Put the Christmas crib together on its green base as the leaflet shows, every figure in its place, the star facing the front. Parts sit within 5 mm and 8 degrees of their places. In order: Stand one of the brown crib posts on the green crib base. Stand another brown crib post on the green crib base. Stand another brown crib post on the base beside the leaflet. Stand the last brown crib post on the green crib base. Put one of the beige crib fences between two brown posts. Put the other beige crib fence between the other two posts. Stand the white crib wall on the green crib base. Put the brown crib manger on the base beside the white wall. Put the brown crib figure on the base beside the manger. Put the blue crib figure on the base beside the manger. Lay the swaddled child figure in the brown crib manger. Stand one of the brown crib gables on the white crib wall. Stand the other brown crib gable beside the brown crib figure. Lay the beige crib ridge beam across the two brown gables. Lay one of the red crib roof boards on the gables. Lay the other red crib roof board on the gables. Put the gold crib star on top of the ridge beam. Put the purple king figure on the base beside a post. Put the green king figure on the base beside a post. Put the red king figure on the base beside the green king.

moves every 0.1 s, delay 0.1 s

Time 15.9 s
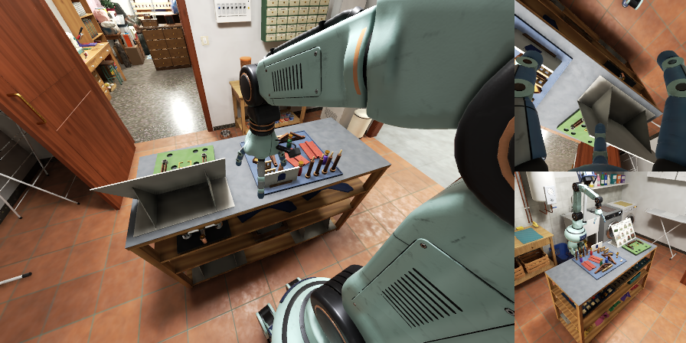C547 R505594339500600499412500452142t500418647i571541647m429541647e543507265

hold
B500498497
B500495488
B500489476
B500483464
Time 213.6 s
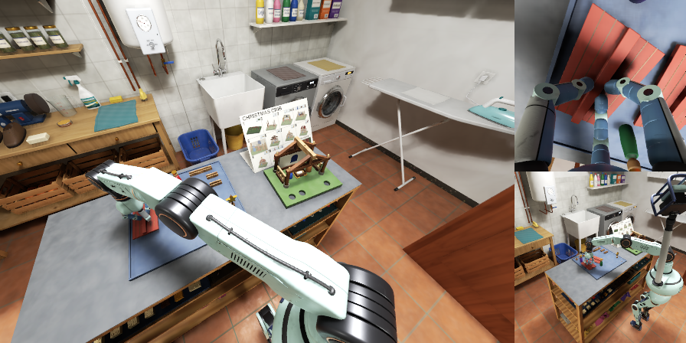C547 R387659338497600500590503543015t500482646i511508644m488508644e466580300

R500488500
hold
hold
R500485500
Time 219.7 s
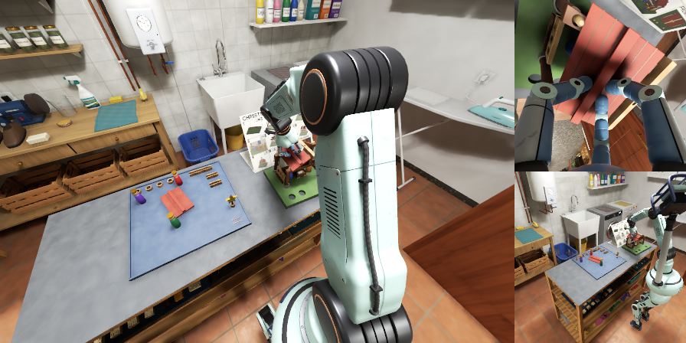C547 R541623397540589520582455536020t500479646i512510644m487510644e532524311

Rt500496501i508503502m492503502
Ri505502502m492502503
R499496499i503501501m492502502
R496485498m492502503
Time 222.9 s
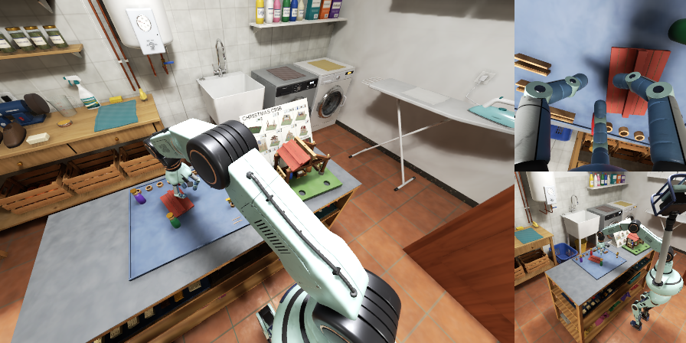C547 R427648364504600504404505471038t500473647i523514646m476514647e487552311

R464511489499472504500
R472508492499478503500
R482506495499485502500
R491503498
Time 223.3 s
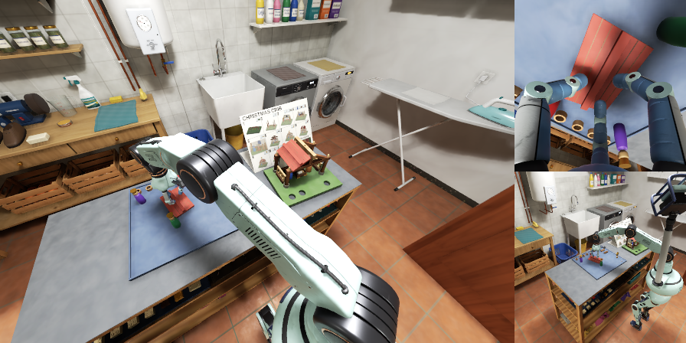C547 R412653359499600501424500435038t500473647i523514646m476514647e479563311

hold
hold
hold
hold
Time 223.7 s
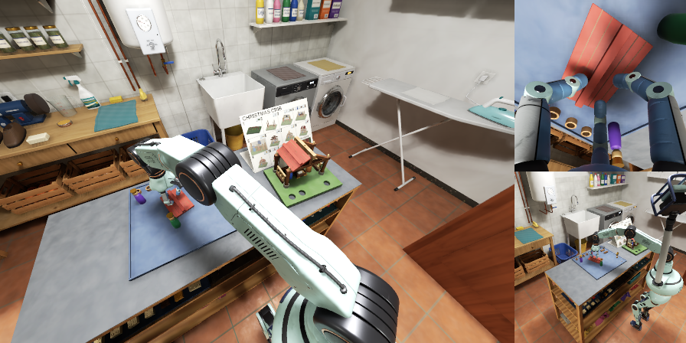C547 R409654358498600501428499431038t500473647i523514646m476514647e478565311

R501508500501499500500
R501516500
R500518499501500501500
R500515500
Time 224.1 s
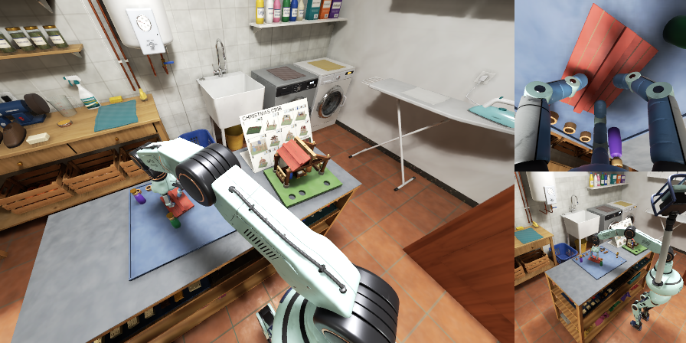C547 R410658358498600502429500430038t500473647i523514646m476514647e478565311

R500508500
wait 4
R500501500
R500501499
Ri500500501
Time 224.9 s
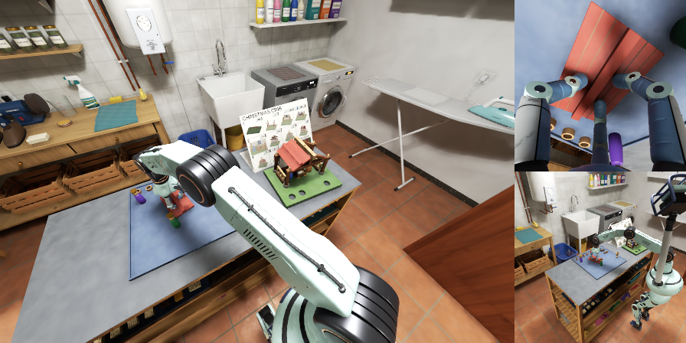C547 R410661358497600502428499430038t500473647i523513646m476514647e478566311

hold
Ri501501501
hold
Rt500512500i490495501m511493500
Ri490494500
Rt500511500i489494500m511494500
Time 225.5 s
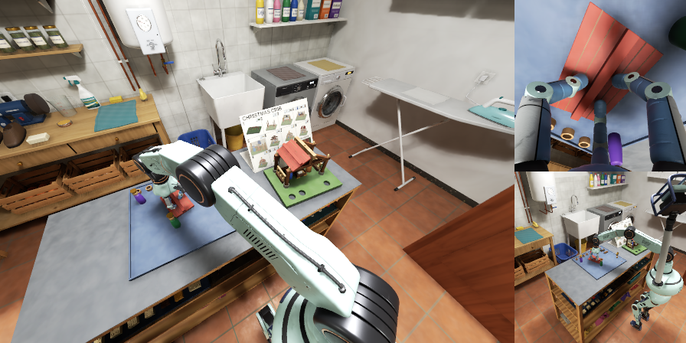C547 R409661358497600502428499430033t500476647i521512647m478513647e478566311

Rt500502498i497498498m503499498
Rt500504496i496497496m505496495
Rt500506495i495496494m505495494
R500496500t500509496i493495496m506494496
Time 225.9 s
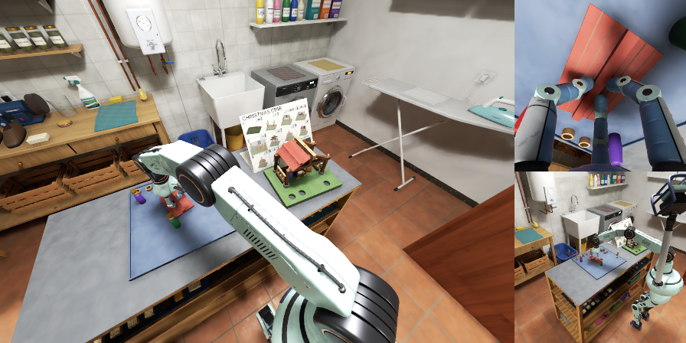C547 R410661358497600502428500430017t500482646i513508646m487509646e478566311

R500488500t500509497i496495498m504495498
R500482500t500509497m503495499
R500479500i498495499
R500483500
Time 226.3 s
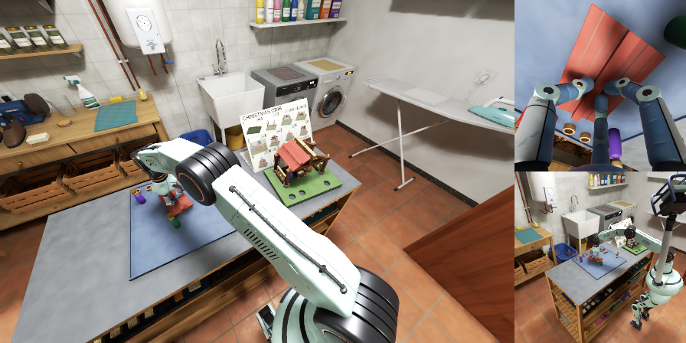C547 R410658358497600502428500430014t500482646i510508644m489508645e478564310

R500492500
Ri498494498m502494498
hold
hold
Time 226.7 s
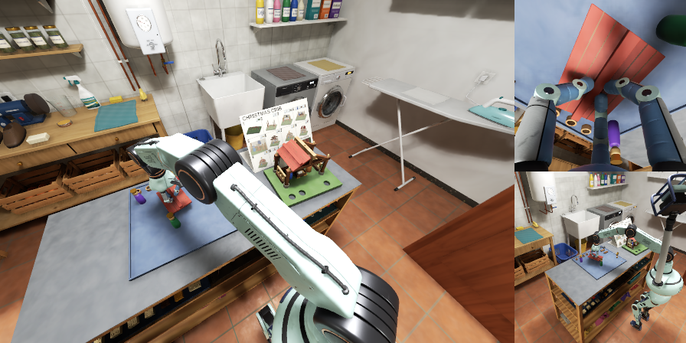C547 R410653358497600502428499430014t500482646i511508645m489508645e479562310

R504487502
R510474505499501500500i499493498m501494498
R527473512499502502500
R543479520499503503500i495496497m506496497
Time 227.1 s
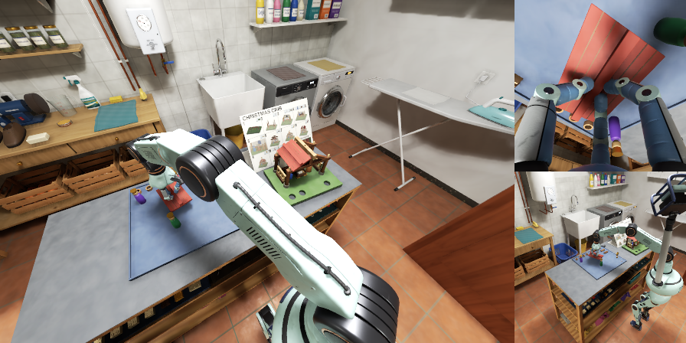C547 R412647359497600502428499431014t500482646i511508645m489508645e481559310

R552481524498503503500
R554482524498503503500
R553482524498504503500i496495497m503495497
R553482524498504503500
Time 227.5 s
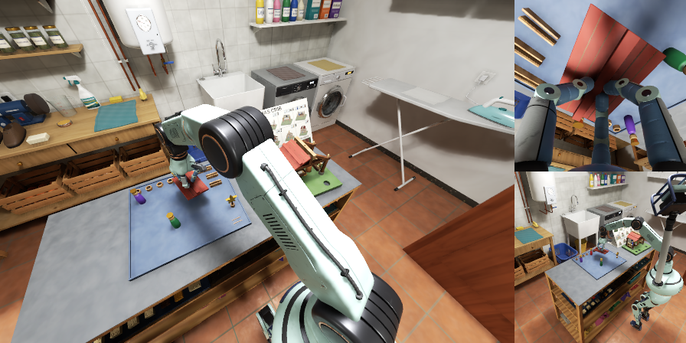C547 R432639368492600500425494434012t500482646i510508644m491508644e495544312

R554482525498503503500
R554482524498503502500i498495498m501494498
R553482524498504502500
R553482524497504503500i497496498m503496498
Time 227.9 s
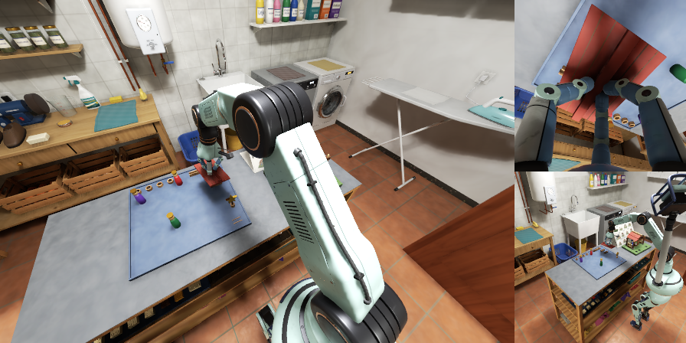C547 R455631379487599498422488438012t500482646i509508644m491508644e509536315

R553483524497503503500
R554482524498503503500
R554483521498503502500
R555482518498504502500
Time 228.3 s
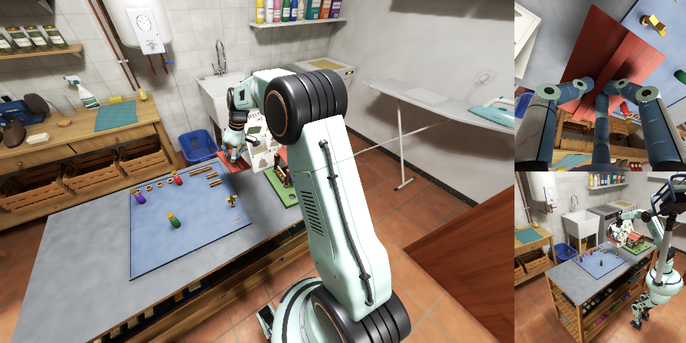C547 R476624388482598495420482443012t500482646i509508644m491508644e522532317

R555482515498504503500
R556483512498503503500
R558483512497503503500
R557483511497503502500
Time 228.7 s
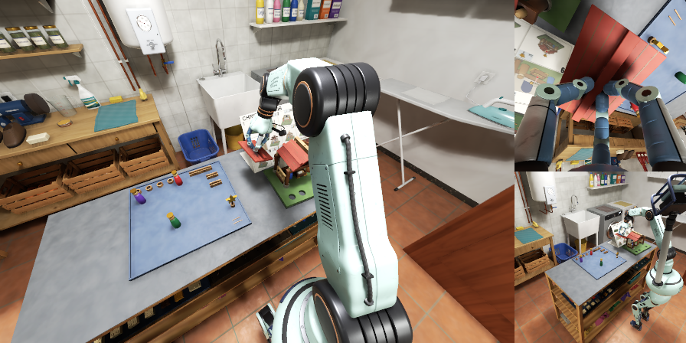C547 R503615396476597493418476448012t500483646i509508644m491508644e533531319

R557483511497503502500
R557483511498504503500
R556483511498504503500
R557482511497503502500
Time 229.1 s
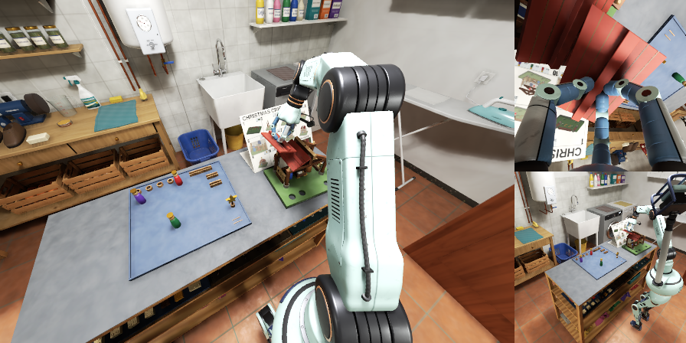C547 R528607402471595491417470454012t500483646i509508644m491508644e544532322

R558483511497503502500
R557484511497503503500
R557488511497503504500
R553497511497503505500
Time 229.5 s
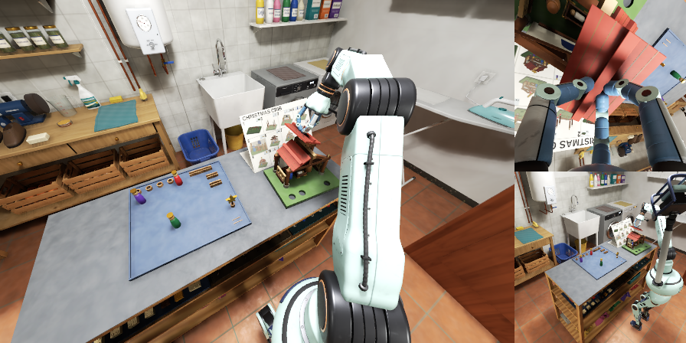C547 R554599406466593488416464459012t500483646i509508644m491508644e557540329

R534521507496502507500
R515543503496501508500
R503544501498500506500
R500532500
